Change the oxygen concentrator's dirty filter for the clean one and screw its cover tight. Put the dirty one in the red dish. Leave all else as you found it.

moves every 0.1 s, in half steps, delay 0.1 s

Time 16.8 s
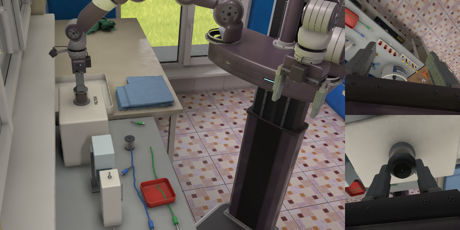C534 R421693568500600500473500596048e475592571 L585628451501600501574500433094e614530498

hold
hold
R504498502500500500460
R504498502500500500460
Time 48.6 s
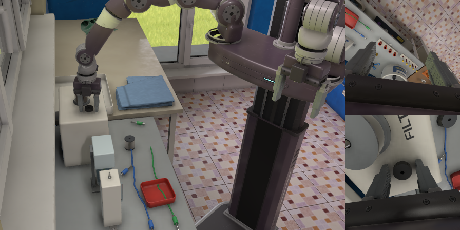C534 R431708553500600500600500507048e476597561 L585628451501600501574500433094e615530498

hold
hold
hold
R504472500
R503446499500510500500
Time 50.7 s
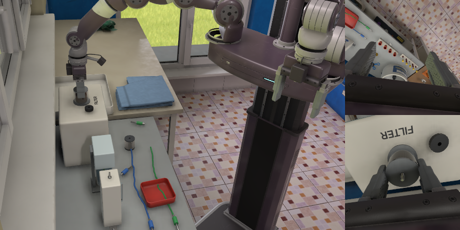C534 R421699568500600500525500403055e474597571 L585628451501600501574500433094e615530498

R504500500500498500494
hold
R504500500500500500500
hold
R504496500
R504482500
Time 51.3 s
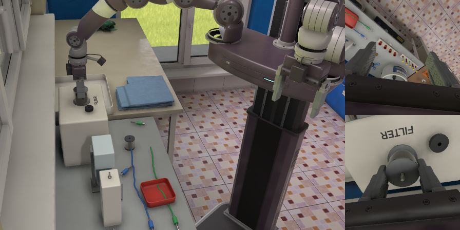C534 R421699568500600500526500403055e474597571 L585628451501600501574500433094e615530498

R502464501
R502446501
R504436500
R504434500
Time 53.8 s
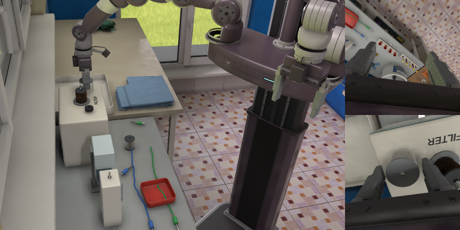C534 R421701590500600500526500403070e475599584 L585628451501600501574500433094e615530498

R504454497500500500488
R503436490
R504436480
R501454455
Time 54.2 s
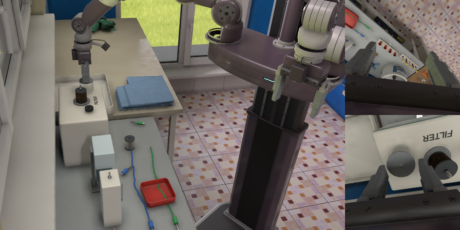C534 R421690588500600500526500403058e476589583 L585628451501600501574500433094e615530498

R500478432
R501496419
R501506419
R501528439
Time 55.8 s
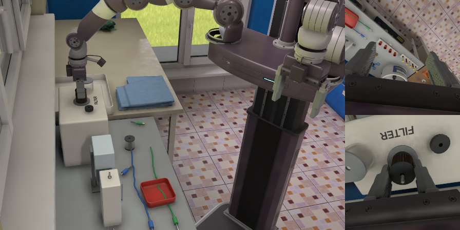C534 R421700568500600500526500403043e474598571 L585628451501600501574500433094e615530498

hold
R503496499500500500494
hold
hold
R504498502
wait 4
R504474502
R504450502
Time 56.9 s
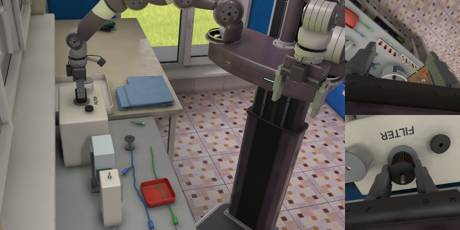C534 R421699569500600500526500403043e474597571 L585628451501600501574500433094e615530498

R504430502
R504426500
R504428500500500500500
R505438498
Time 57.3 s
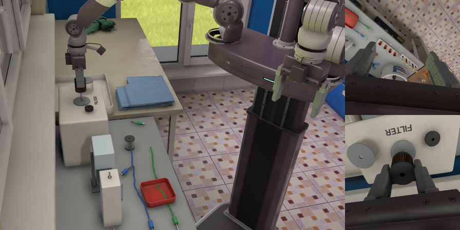C534 R421685569500600500526500403043e477585571 L585628451501600501574500433094e615530498

R519456485
R540476467
R567498443
R591514424
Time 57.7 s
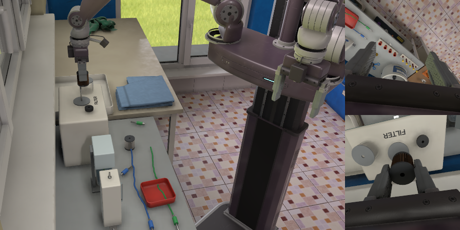C534 R428680562500600500526500403043e481576568 L585628451501600501574500433094e615530498

R604522413
R607522412
R607524412
R605524411
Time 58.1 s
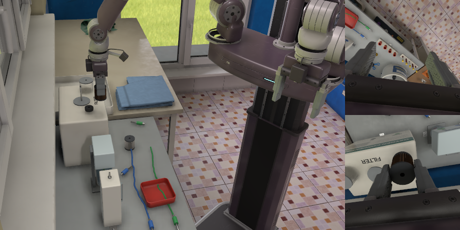C534 R449684544500600501526501403043e488570556 L585628451501600501574500433094e615530498

R605526411
R605530411
R605538411e532510424 Le500502500
R602542412
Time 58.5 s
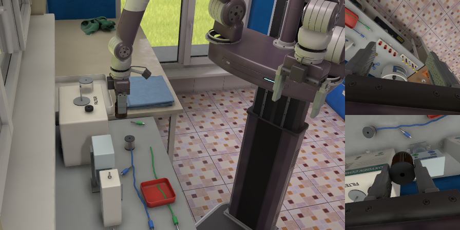C534 R471691526500600501526501403043e496570541 L585628451501600501574500433094e615530498

R600552415496500498500
R597560418
R591572424
R583584431
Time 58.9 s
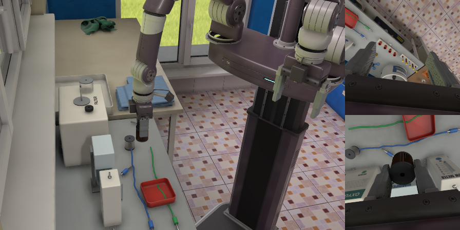C534 R490703509500600501526501403043e504579524 L585628451501600501574500433094e615531499

R568602441
R553614452
R535626469
R517626484
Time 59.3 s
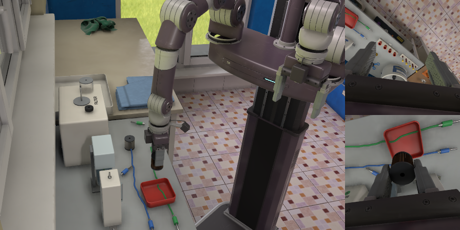C534 R502727499500600501526501403043e510601512 L585628451501600501574500433094e615531499

R506606497
R502576501
R500540500
hold
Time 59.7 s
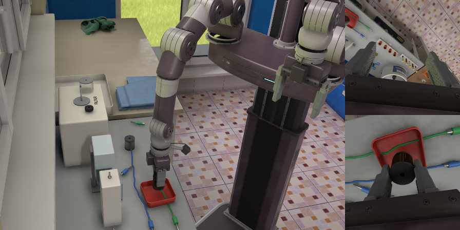C534 R502743499500600500526500403043e511618512 L585628451501600501574500433094e615531499

hold
hold
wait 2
R498500504
R496500503
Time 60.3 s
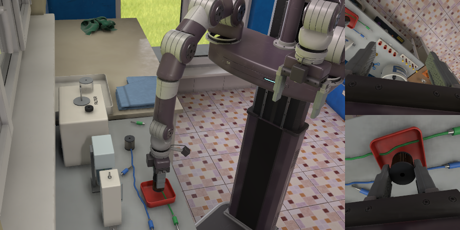C534 R502744499500600500526500403043e511618512 L585628451501600501574500433094e615531498

hold
hold
hold
R502512501
R502528501
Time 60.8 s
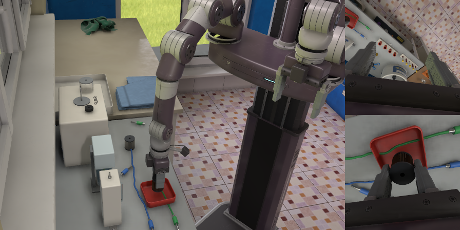C534 R502744499500600500526500403043e511619513 L585628451501600501574500433094e615531499

R502538501
R499538502
R499528502
R499516502
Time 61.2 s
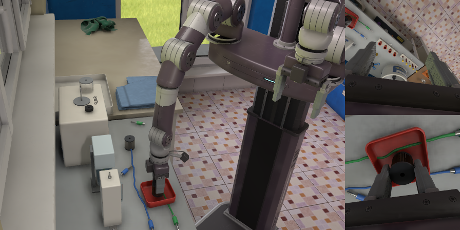C534 R502752499501600501526500403043e511627514 L585628451501600501574500433094e615531499

hold
R502500501499500502515
hold
hold
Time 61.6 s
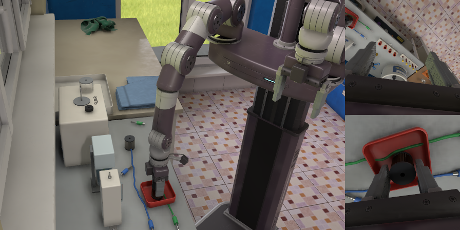C534 R502754499500600500526500403058e512628514 L585628451501600501574500433094e615531499

hold
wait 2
R501474503
R499452506
R489446524
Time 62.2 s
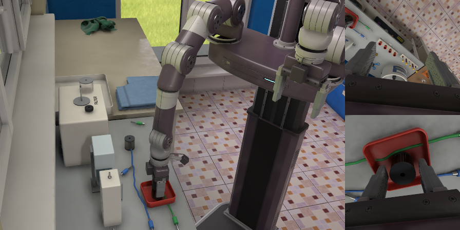C534 R502750499499600500526500403058e511623513 L585628451501600501574500433094e615531498

R478456549501500498514
R464472580
R452488601
R447498615500500500500e448498588 Le498502499
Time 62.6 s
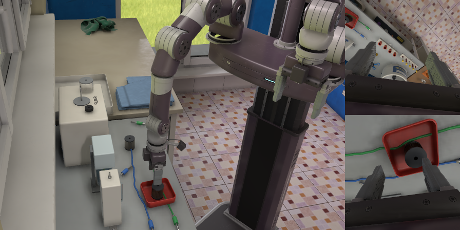C534 R496743510500600500526500403072e501615521 L585628451500600501574500433094e615531498

R445502618e456504603
R445502618e460504608 Le497498496
R445500616e457504604
R445502614e468508605
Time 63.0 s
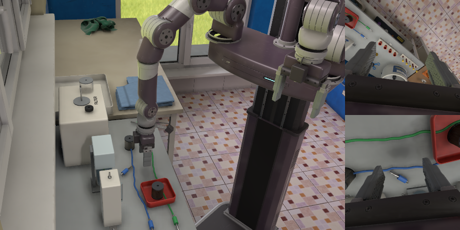C534 R485743534500600500526500403072e491616542 L585628451501600501574500433094e615530498

R444502613e482510609
R444500613500500500500e489510605
R448498608e485508594
R461500590
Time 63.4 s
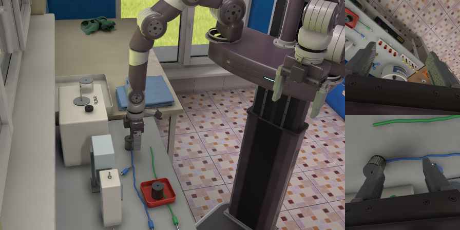C534 R474743557500600499526499403072e487617563 L585628451501600501574500433094e615531498

R473500563
R486498534
hold
hold
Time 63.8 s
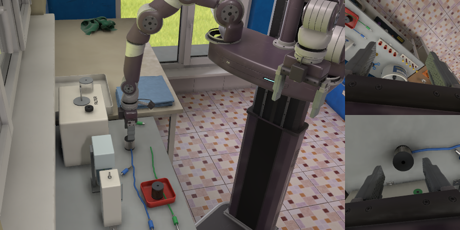C534 R469743568500600499526499403072e486618570 L585628451501600501574500433094e615531498

hold
R502498501
hold
R503508499500500500488
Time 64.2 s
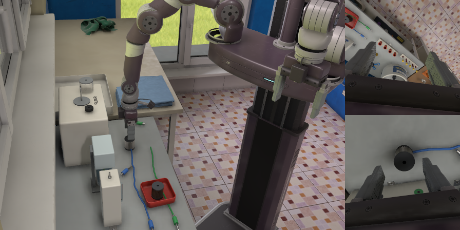C534 R469743568500600500526500403072e486618570 L585628451501600501574500433094e615531498

R502522496
R502536496
R500546496
R502542496
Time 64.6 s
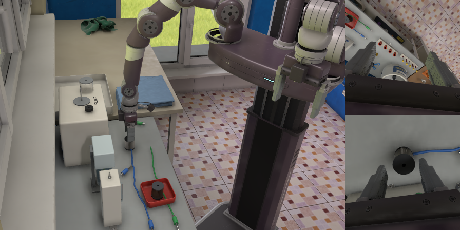C534 R469749567501600500526500403060e487625569 L585628451501600501574500433094e615531498

R503526499
R502510501
hold
hold
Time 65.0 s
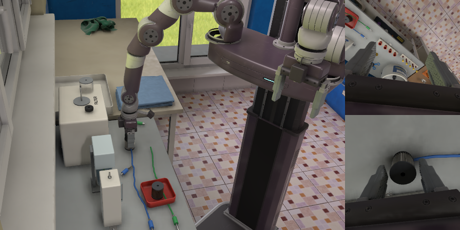C534 R469755567500600500526500403060e487629569 L585628451501600501574500433094e615531498

R502498501500500500479
hold
hold
hold
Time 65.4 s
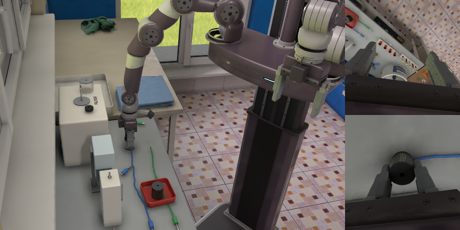C534 R469755567500600500526500403043e487630569 L585628451501600501574500433094e615531498

hold
R503496499500500500494
hold
R502498501
hold
R502494501
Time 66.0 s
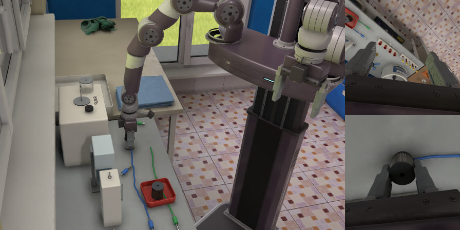C534 R469755567501600500526500403043e487630569 L585628451501600501574500433094e615531498

R502468501
R503438499
R503402499
R503378499500500500500
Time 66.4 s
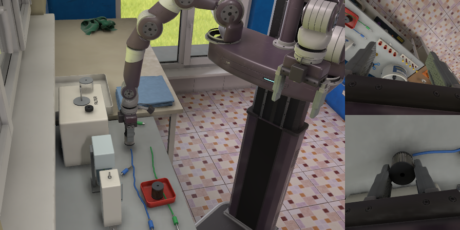C534 R469743567500600500526500403043e486617569 L585628451501600501574500433094e615531498

R502364501
R502360501
R495360502
R483362502
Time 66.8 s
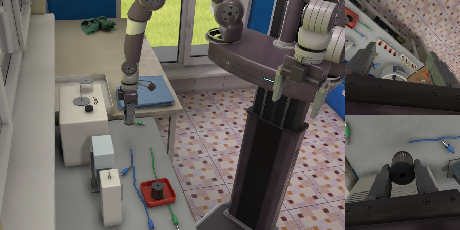C534 R468715567499600500526500403043e489590569 L585628451501600501574500433094e615531498

R467366503
R451374503
R426390503501500498500
R404408505
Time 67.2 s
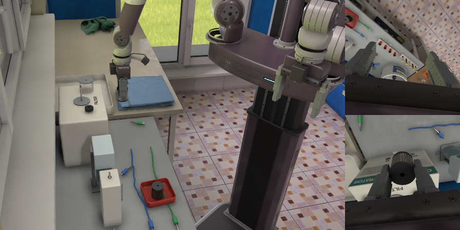C534 R457689567500600500526500403043e493572570 L585628451501600501574500433094e615531498

R384432505
R372454506
R373470504
R386482505
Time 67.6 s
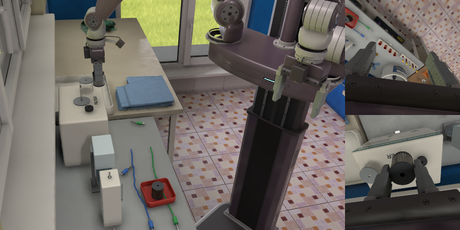C534 R432679568501600500526499403043e485577571 L585628451501600501574500433094e615531499

R421502503
R458520502
R486522501
R497516501
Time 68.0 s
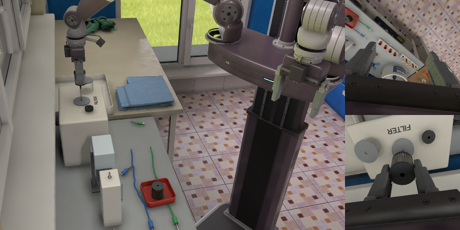C534 R420682569501600500526500403043e479587572 L585628451501600501574500433094e615531499

R503512499
R503512499
R503508499
hold
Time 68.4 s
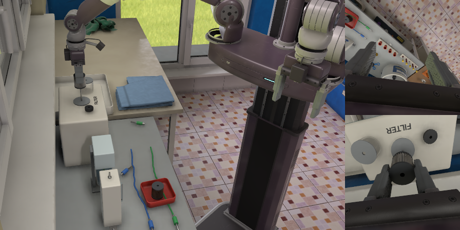C534 R420685568500600500526500403043e479589572 L585628451501600501574500433094e615531499

hold
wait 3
R504496500
R505494498
hold
